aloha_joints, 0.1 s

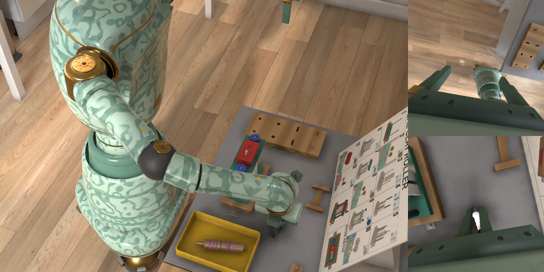R joints 97 35 -103 54 -93 84 -99, 640 -280 18, 0 26 -97, 100 -2 -1, 15. L joints 137 54 -107 101 153 -120 86, 489 296 270, 0 0 -100, 0 -100 0, 110. Torso joints 241. Base. Camera 769 -1088 1280, -25 61 -75, 93 37 -2
[2.391, 0.946, -1.870, 1.761, 2.669, -2.103, 1.506, 1.00, 1.701, 0.610, -1.796, 0.947, -1.623, 1.465, -1.721, 0.14, 0.241, 0.000, 0.000, 0.000]

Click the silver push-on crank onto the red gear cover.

[2.391, 0.947, -1.870, 1.761, 2.669, -2.103, 1.506, 1.00, 1.724, 0.618, -1.804, 0.972, -1.634, 1.478, -1.705, 0.00, 0.241, 0.000, 0.000, 0.000]
